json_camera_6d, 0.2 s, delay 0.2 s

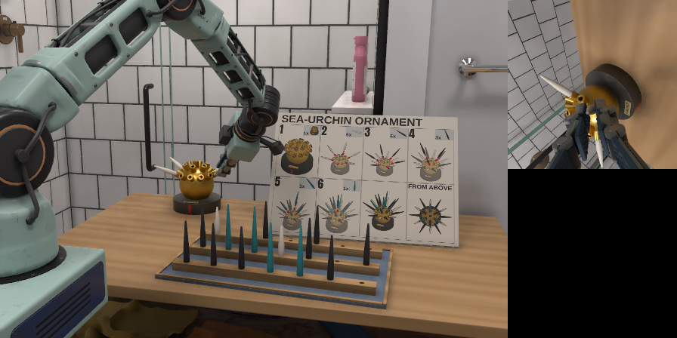R -77 -4 1358, -35 45 82, 0 88 -48, 11. Base. Camera 425, 0 -98 -22
{"arm": {"position": [-0.077, -0.004, 1.358], "rotation": [0.939, 0.170, 0.301, -0.004, 0.876, -0.483], "gripper": 0.011}, "base": [0.000, 0.000, 0.000]}

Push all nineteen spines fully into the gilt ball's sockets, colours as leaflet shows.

{"arm": {"position": [-0.081, -0.003, 1.362], "rotation": [0.936, 0.181, 0.303, -0.012, 0.875, -0.483], "gripper": 0.000}, "base": [0.000, 0.000, 0.000]}
